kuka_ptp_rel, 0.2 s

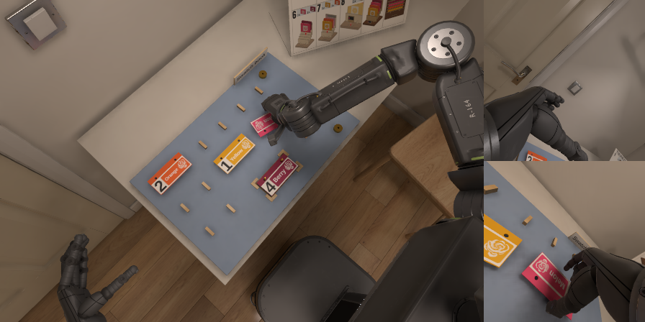R joints 103 41 -125 110 50 -69 95, 542 -209 44, -3 -14 -99, 97 -25 0, 40, tips 12 3 104, 12 75 105, 5 36 62, -8 34 55, -18 33 50. L joints 10 57 17 115 102 -42 63, 505 290 340, 25 -97 1, -97 -25 1, 81, tips 13 10 103, 18 -89 104, 3 -89 105, -11 -90 102, -24 -88 86. Torso joints 696. Camera 342 179 868, 20 -26 -94, -74 -67 3

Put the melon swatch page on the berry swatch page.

R: PTP_REL {A1 -1.29, A2 -0.32, A3 -0.11, A4 -0.80, A5 -0.94, A6 0.42, A7 0.45}
R: GRIP(40.2)
R: SET_thumb({thumb_x 0.0, thumb_y -2.7, thumb_z 0.0})
R: SET_index({index_x 0.0, index_y 3.6, index_z 0.0})
R: SET_middle({middle_x 0.0, middle_y 0.0, middle_z 3.0})
R: SET_ring({ring_x -0.9, ring_y 0.2, ring_z 0.7})
R: SET_little({little_x 0.0, little_y 0.0, little_z 2.0})
L: PTP_REL {A1 -0.05, A2 0.00, A3 0.05, A4 0.04, A5 0.00, A6 0.00, A7 0.02}
